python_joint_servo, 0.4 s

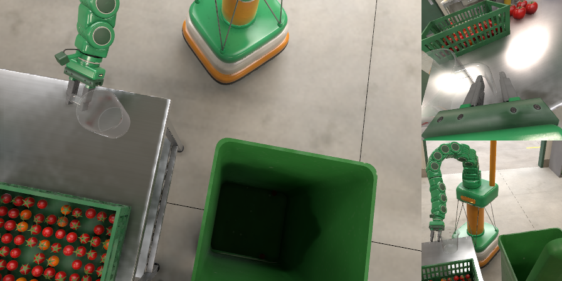R joints -27 14 30 28 -28 -9 147, 792 222 79, 75 44 -49, 48 -88 -6, 36. Camera 630 661 983, -10 -14 -98, -82 57 0
arm.servo_j([-0.467, 0.242, 0.528, 0.483, -0.487, -0.156, 2.562])
arm.gripper.move(0.036)

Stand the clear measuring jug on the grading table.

arm.servo_j([-0.437, 0.237, 0.517, 0.495, -0.469, -0.162, 2.544])
